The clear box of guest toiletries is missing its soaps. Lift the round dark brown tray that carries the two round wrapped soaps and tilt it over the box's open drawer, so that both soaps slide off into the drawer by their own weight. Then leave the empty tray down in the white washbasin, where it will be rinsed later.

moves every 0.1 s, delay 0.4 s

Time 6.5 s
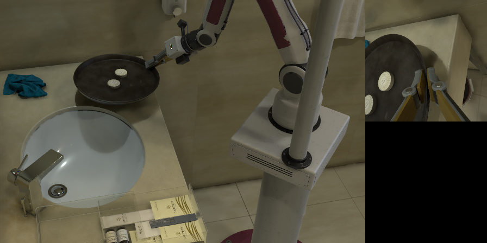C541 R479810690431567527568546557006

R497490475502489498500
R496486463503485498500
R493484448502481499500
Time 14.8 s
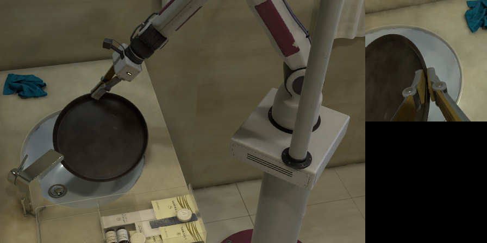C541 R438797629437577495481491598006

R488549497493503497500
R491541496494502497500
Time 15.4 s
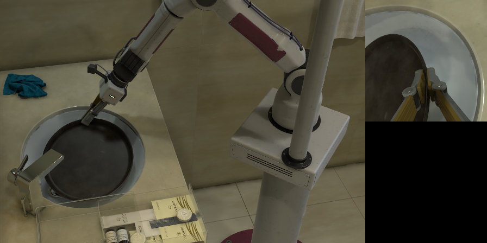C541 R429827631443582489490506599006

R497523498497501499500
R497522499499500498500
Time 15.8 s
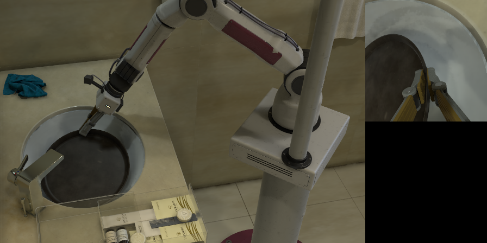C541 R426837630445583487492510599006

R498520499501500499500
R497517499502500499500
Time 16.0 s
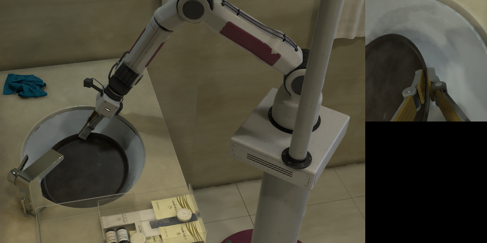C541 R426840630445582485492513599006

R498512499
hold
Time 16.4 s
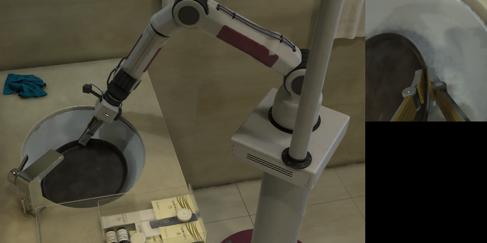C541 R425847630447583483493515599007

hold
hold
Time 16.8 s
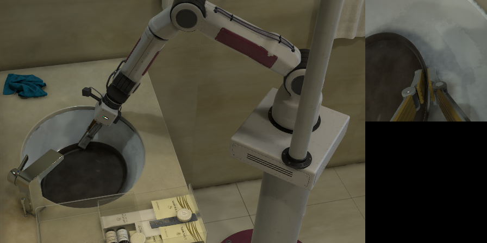C541 R425850630447583483494516599007

hold
hold
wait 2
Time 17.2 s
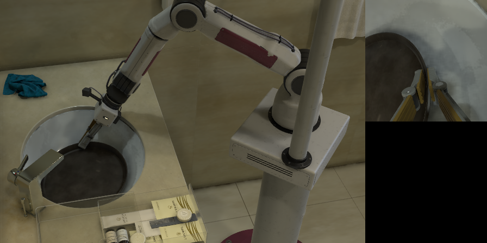C541 R425850630447583483494516599007

R502494501
R506486502501499499500
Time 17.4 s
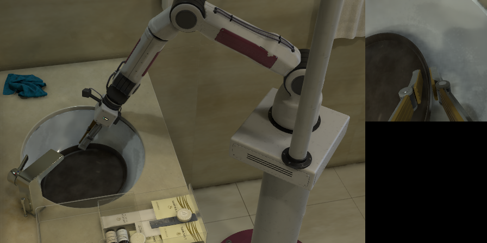C541 R425850630447584484494515599018

R512473503502499499500
R517459504
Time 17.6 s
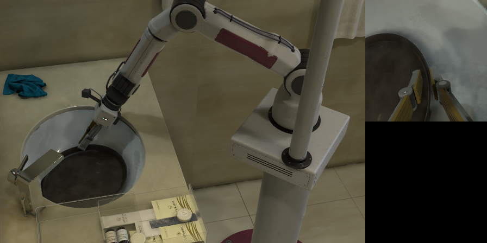C541 R425850630447584485493514599016

R522447505500500501500
R525439505498500502500
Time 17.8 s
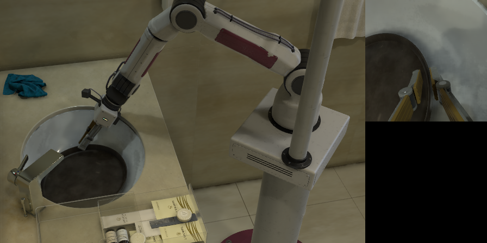C541 R425850630447584485493513599016

R526435505497500504513
R527434505496500505500
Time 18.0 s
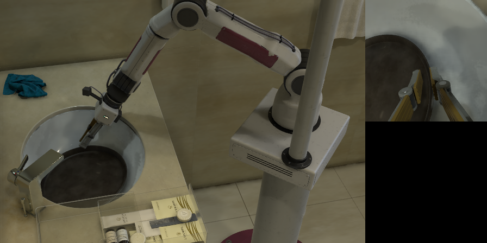C541 R426847630448584485493513599016

R527433504496500506540
R528433503495499506540
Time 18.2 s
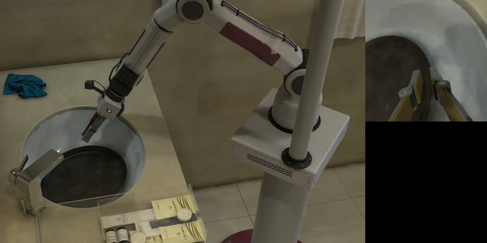C541 R429839631448584486492512599016

R528435503496499507540
R528439502496499507540
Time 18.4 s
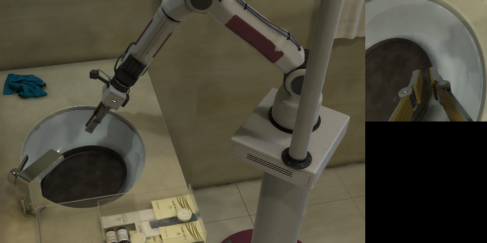C541 R433829632446583485492513599016

R526447501496499506540
R521458500497499505540
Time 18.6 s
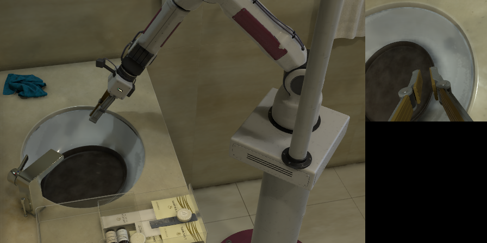C541 R436822632444581484492514599016

R515472500498499503540
R508485500499500502540
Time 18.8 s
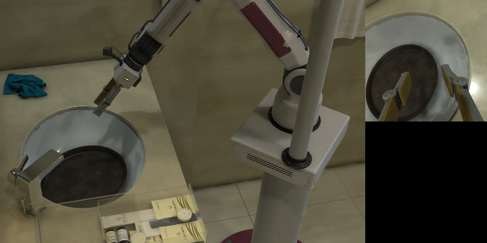C541 R441809633441578481491517598056

R504494500499500501539
hold
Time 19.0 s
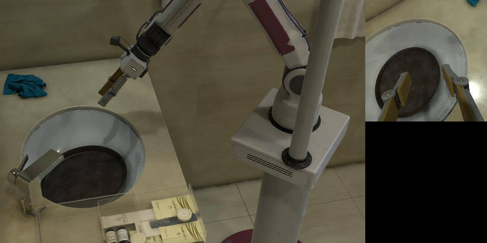C541 R444802634438576480490518598057

hold
hold
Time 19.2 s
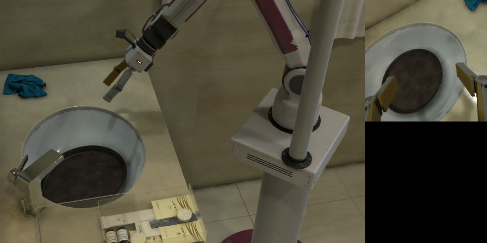C541 R448795634436574478489519598103

hold
hold
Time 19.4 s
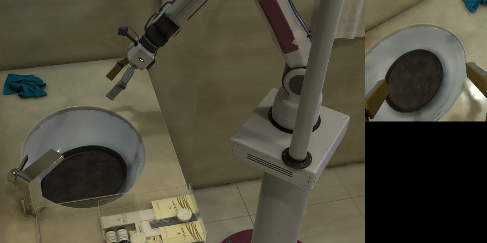C541 R449793634436573478489520597143

hold
hold
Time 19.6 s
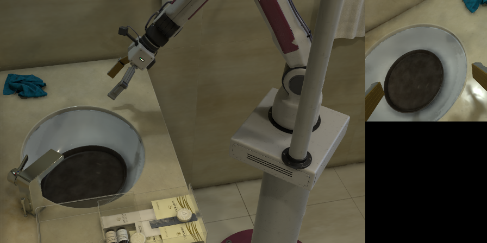C541 R449792634435573478489520597144

hold
hold
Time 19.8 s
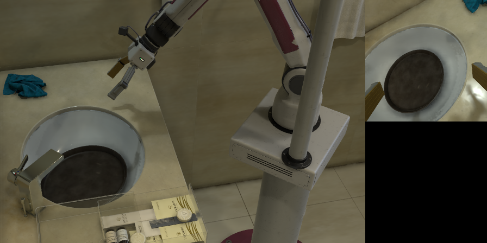C541 R449792634435573478489520597144

hold
hold
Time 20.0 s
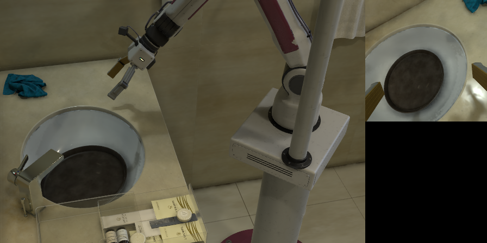C541 R449792634435573478489520597144

hold
hold
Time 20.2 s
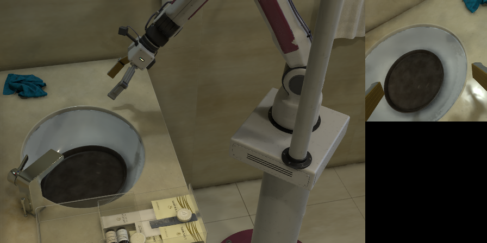C541 R449792634435573478489520597144

done
